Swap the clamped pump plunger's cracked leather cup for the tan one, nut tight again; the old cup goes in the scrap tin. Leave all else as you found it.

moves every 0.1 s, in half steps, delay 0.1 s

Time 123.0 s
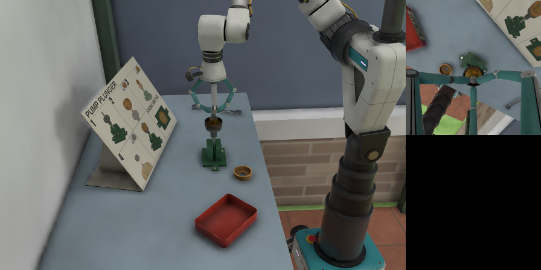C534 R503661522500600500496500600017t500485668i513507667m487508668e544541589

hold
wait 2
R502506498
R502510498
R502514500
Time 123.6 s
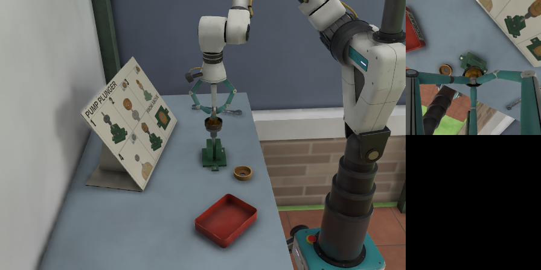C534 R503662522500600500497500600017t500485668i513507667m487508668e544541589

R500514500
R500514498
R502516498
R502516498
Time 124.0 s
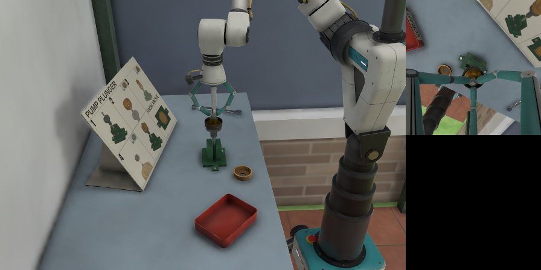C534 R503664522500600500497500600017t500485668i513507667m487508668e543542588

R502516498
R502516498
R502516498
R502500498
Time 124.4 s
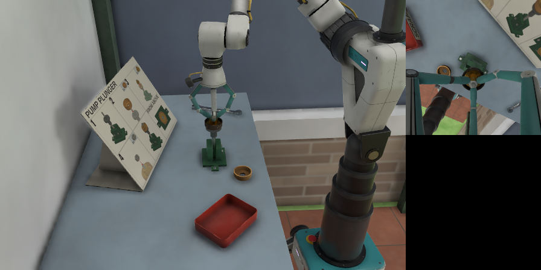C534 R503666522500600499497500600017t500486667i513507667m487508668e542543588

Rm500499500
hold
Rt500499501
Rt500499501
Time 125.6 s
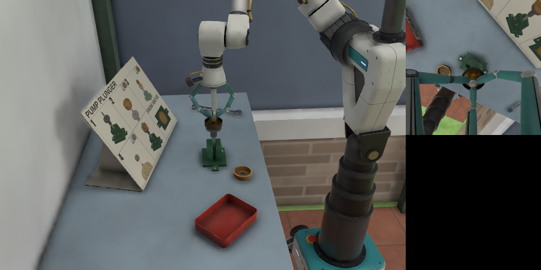C534 R503665522500600500497500600018t500485668i513507667m487507667e542543588

Rt500501499
hold
Rt500505500i496498500m504498500
hold
Rt500499500i496498500m500501500
Rt500504497i496497497m505497497
Rt500514491i485491490m516491489
Rt500519488i480488485m521487485
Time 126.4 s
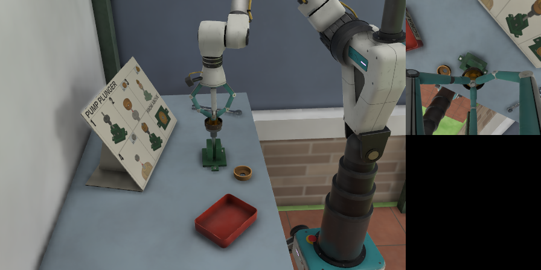C534 R503665522500600500497500600013t500487667i510506667m488507667e542543588

R502504498t500517489m520488486
R502510498502498500500t500513492
R502512498502494500500t500514492i479488485m521487485
R502512498500488498500m522487484
R502512498500484498500i478487484m523486484
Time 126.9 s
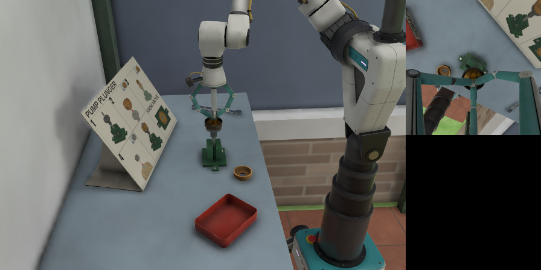C534 R503665522500600500497500600011t500490664i510506667m489507667e542543588

R502512500500480498500t500514492i477487483
R502512500500476500500t500515492m524485483
R502512500500470500500i476486482m525485482
R502512500500462500500t500516491i475486481
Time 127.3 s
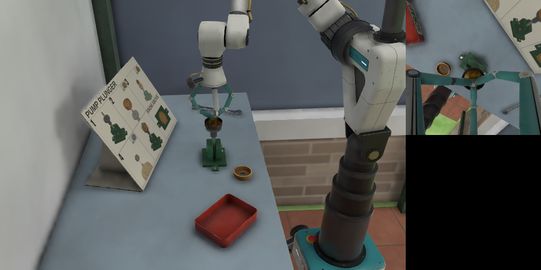C534 R503665522500600500486500599011t500491664i510506666m489507666e541544589

R502512500502454498500m526485481
R502512500502442498500t500517491i474485480m527484480e488520516
R502512500502428498500i473485479m527484479e482536529
R502512500500408500500e476556546
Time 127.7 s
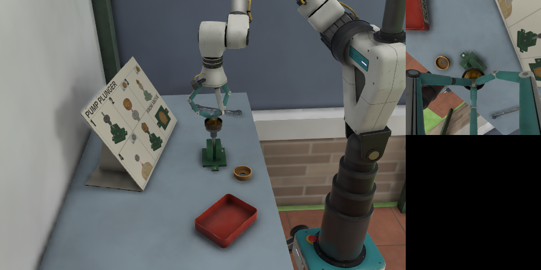C534 R503665522500600500464500593011t500491664i510507666m488507666e540547591

R502512500500384500500t500518490i472484478m528483478
R502512500500364500500
R502512500500350498500e479554534
R502512500500344498500e482548529
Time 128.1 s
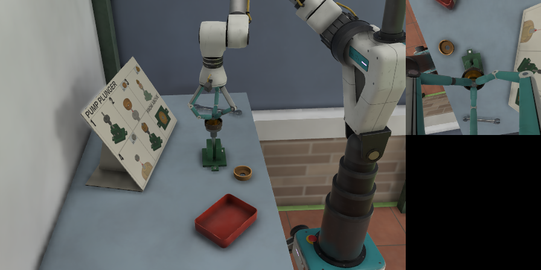C534 R503665521499600500419500559011t500491664i510506666m489507666e536555598

R502512500500342498500e484544525
R500512500500342500500t500517491i472485477e485544523
R500512500500342500500e487540522
R500512500502342500500
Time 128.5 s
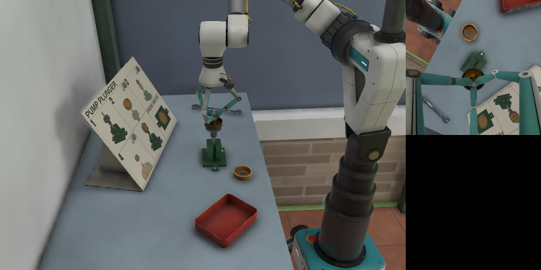C534 R504665522500600500402500478011t500491664i510506666m489507666e534561602

R500512500502342500500
R500512500500342500500i471485476m529484477e488540516
R500512498500342498500e490536516
R498512498500342498500e491534514
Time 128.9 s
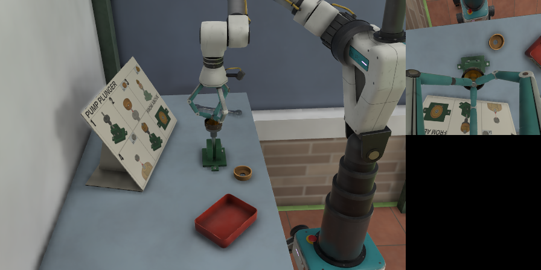C534 R504665522500600500453500412011t500491664i510506666m489507666e532567604

R498512498500342498500e491532512
R500510498500342500500t500516492e491536512
R500512498500342500500e493532513
R501512496500342500500e493532513
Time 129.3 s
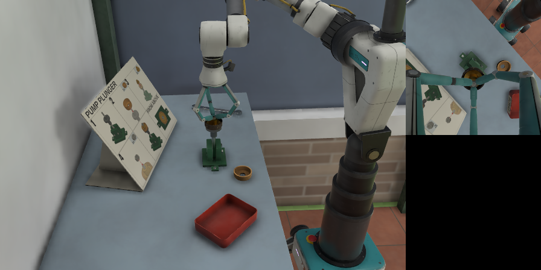C534 R504665522500600500536500407011t500491664i510507666m489507666e531571606

R501512496500342498500e492530509
R501510496500342498500e492528507
R501512496500342498500t500516493i470486475m529484476e494530511
R503512496500342500500e496528511
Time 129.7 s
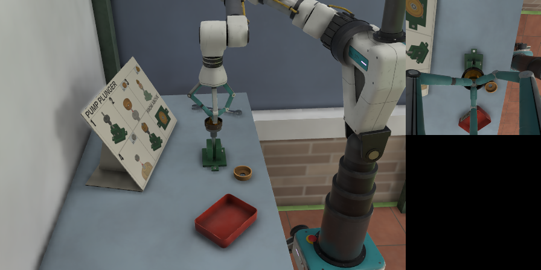C534 R503665522500600500594500466011t500491664i510507666m489507666e530576607

R503510496500342500500e494528507
R503510496502342500500e494528507
R503512496502342500500t500515494e496526509
R505512497500364498500e496524507
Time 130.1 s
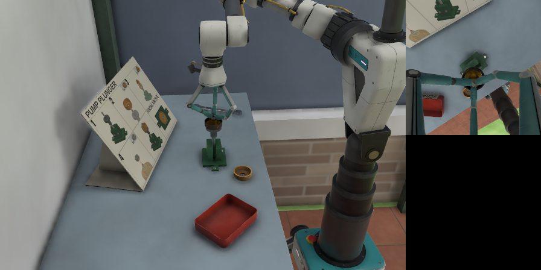C534 R503665522500600500592500539011t500491664i510507666m489508666e529579608

R504512499500408498500
hold
hold
hold
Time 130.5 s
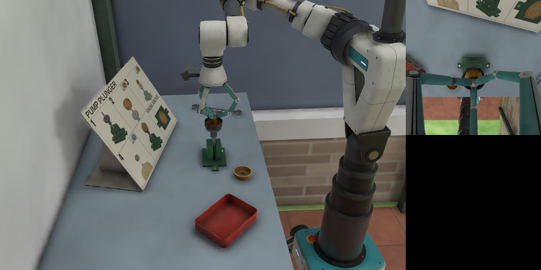C534 R503665522500600499546501589011t500491664i510507666m489508666e528582609

hold
Rt500514495i470486474m530484475
R502502498500500500500
hold
hold
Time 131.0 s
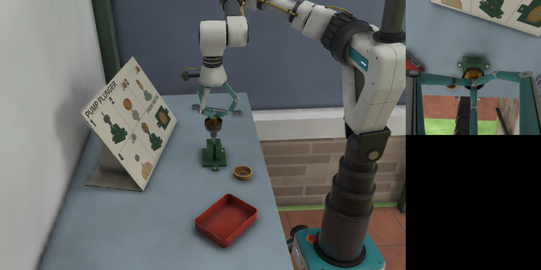C534 R503665522500600499544501590011t500491664i510507666m489508667e529582609

hold
R502500498
hold
hold
hold
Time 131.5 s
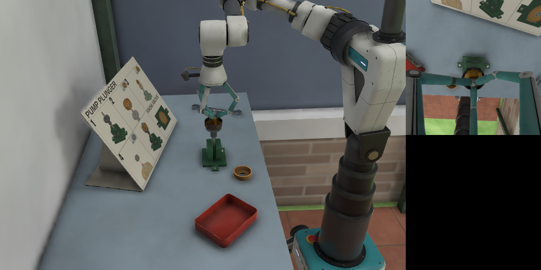C534 R503665522500600499544501590011t500491665i510507666m489507667e529582610

hold
R503510496t500512495i474487479m527486479
R502514498502502498500t500505498i488494492m512493492
R502514498502506498500t500499500i500500501m500500501
R502516498502514498500m499500500
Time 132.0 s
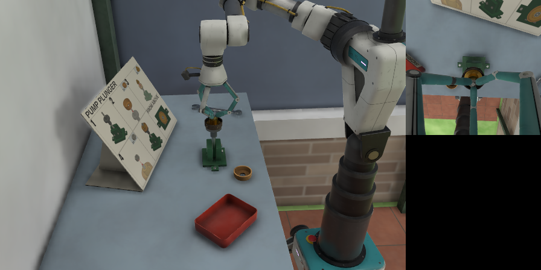C534 R503665522499600499544501590011t500490666i509507666m489507666e529582610

R502514498502534498500t500498501i501501501m498501501
R502512498502558498500t500496501i502501501m498501501
R502510498502592498500t500493502i504502500m496502500e503486496
R504508499502620500500t500492503i505502500m496502500e506482501
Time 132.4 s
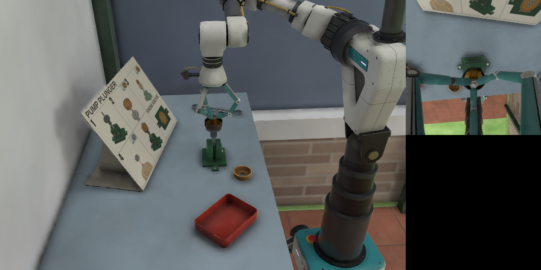C534 R503666522500600500561500579016t500487665i512508667m487508667e528582609

R502500498500638500500t500493503i505501501e508476500
R504498499500646500500t500497501
R502498498500648500500t500500501i501500501m500499501
R502498498502650500500t500502500e509474498
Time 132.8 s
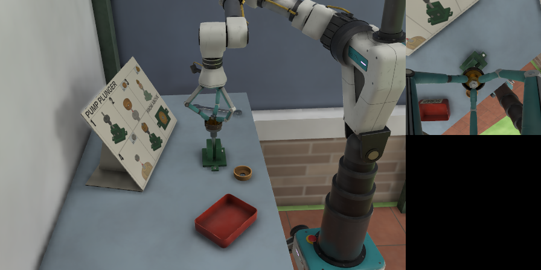C534 R503666522500600500599500517027t500480668i517510667m483510667e529579608

R502498498502650500500t500501500
R503498496502650500500e509470496
R502498498500652500500i499499500
R500498498500652500500e511470496
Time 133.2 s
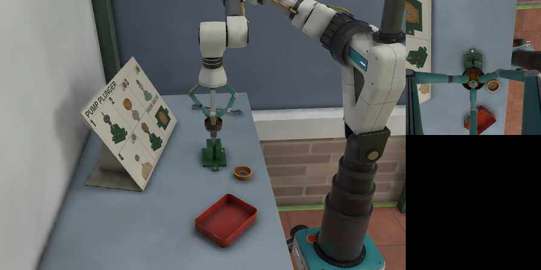C534 R503665522500600500580500440025t500482668i517510667m484509668e530575607

R502500498500652500500
R502500498502650500500
R502502498502650500500e510470492
R502500498500650500500
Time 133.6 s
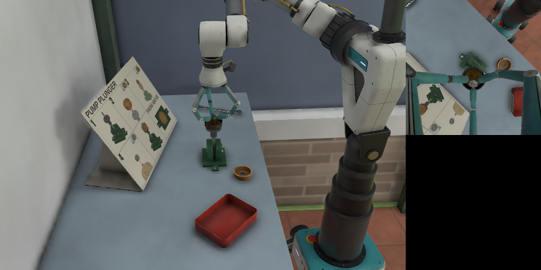C534 R503665522500600500519500402024t500482668i516509667m484509668e531571606

R502500498500650500500e512470492
R502500498500652500500
R502502498502652500500e513466488
R500502498502650500500
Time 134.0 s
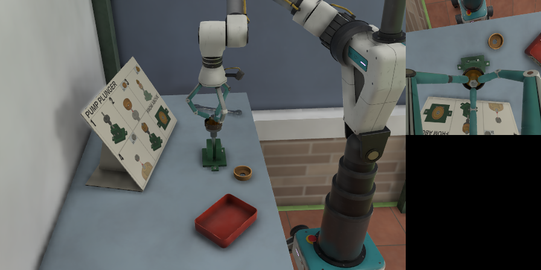C534 R503665522500600500433500426024t500482668i516509667m484509668e533566604

R502502498502650500500e515462487
R502502498500650502500
R502500498500652502500e518460483
R502500498500652502500
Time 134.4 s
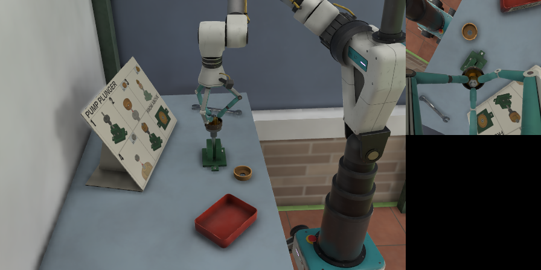C534 R503665522500600500400500499024t500482668i516509667m484509668e534560601

R502500498500650500500e519456475
R502500498500642500500
R502502498500604500500
R502500498500562500500
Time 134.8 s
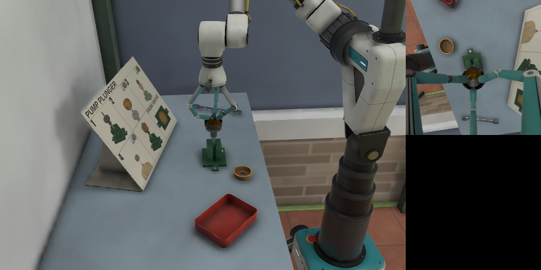C534 R503665522500600500429500571024t500482668i516509667m484509668e537553597

R502502498
hold
hold
hold
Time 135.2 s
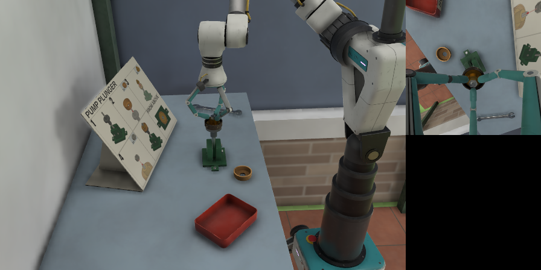C534 R503665522500600500444500583024t500482668i516509667m484509668e538551596

Rt500503500i498499500m503499500
Rt500505500i496498500m505498500
Rt500505500i496498500m505498500
Rt500505500i496498500m504497500
Rt500500499i496498500m500499500
